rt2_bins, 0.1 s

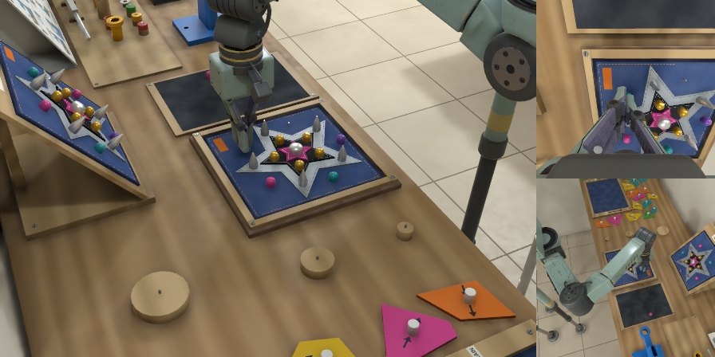R 646 -154 36, 1 0 -100, -100 3 -1, 0. Base. Camera 979 637 681, -32 -69 -65, -90 44 -2

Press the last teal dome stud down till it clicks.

0 128 128 138 128 128 128 255 128 128 128
